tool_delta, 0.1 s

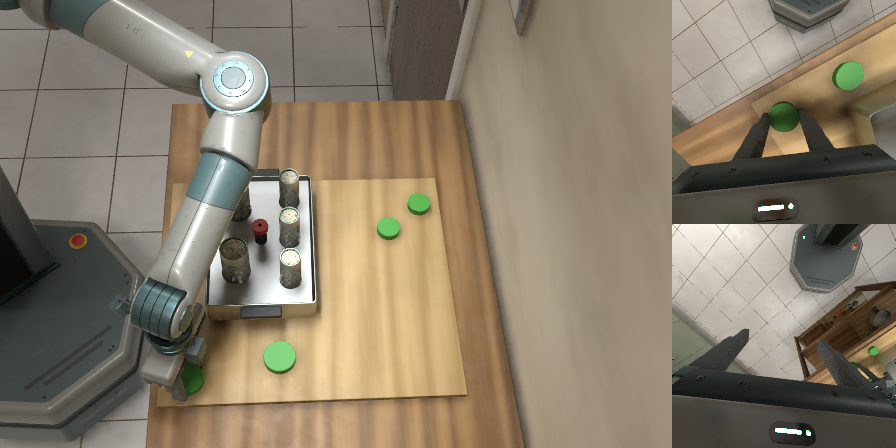R -619 931 356, 0 100 0, 73 0 68, 128. L -199 1226 465, 1 100 0, 29 0 96, 54. Base. Camera 1252, 3 85 53, 100 -4 0

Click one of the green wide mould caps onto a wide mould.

R500500500500500500500 L499504488500500500490 B500500500
